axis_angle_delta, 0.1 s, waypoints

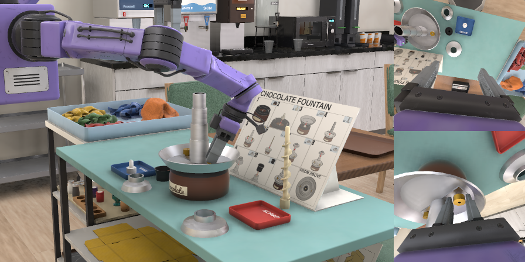R 496 -327 122, -37 22 -90, -51 -86 0, 31. L 534 -11 462, 0 0 -100, 0 100 0, 94. Base. Camera -310 -1543 537, 51 83 -23, 85 -53 0

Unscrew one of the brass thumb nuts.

right position: 0.1 0.0 -0.2; rotation: -0.01 -0.01 -1.00 19.2; gripper: 3.6
left position: 0.0 0.0 -0.1; rotation: -0.90 0.18 0.40 0.1
